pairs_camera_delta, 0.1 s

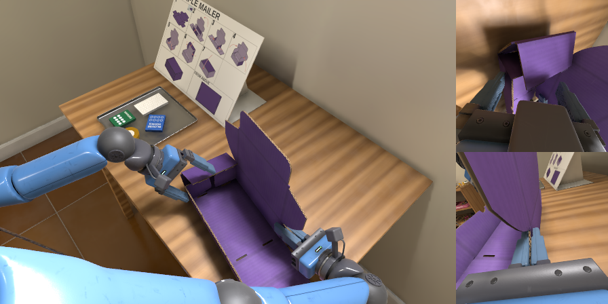R 127 178 784, -63 -43 65, 77 -49 42, 6. L -78 76 823, 69 41 59, 66 -70 -29, 94. Base. Camera 774, 0 -64 -77

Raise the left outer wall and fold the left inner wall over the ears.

R: position x=+0 y=+1 z=+0 rotation rx=-0.1 ry=-0.6 rz=-0.8 grip=-6 | L: position x=-3 y=-12 z=+8 rotation rx=-4.1 ry=-11.0 rz=-15.6 | base forward=+0 left=+0 turn_left=+0.0
